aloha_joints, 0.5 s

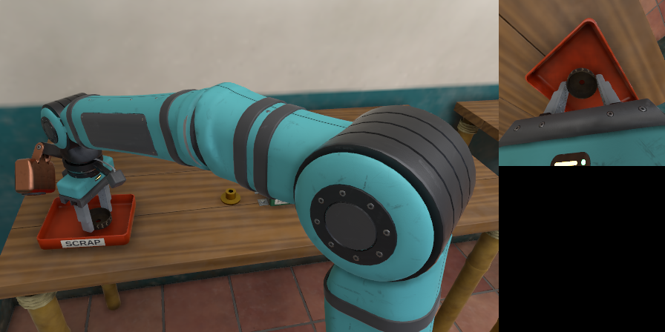R joints -40 6 103 0 71 -22, 553 415 865, 0 0 -100, -88 47 0, 52. Camera -75 237 1416, 80 -18 -57, -18 -98 5
[-0.700, 0.106, 1.796, 0.000, 1.238, -0.384, 0.48]

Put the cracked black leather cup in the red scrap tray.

[-0.699, 0.108, 1.802, 0.001, 1.229, -0.386, 0.67]
